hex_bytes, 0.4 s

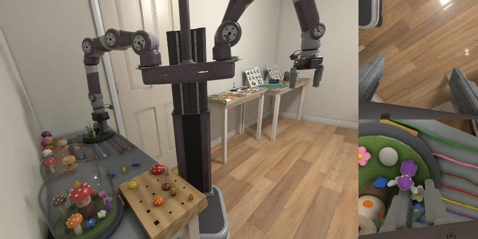R -521 362 965, -1 100 0, 94 1 -35, 21. L 581 141 771, 0 100 0, 100 0 -8, 94. Base. Camera 1199, -3 32 95, 100 8 0

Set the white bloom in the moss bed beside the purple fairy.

80080384C7FB7F87FDA6A800800800800800800000800800800
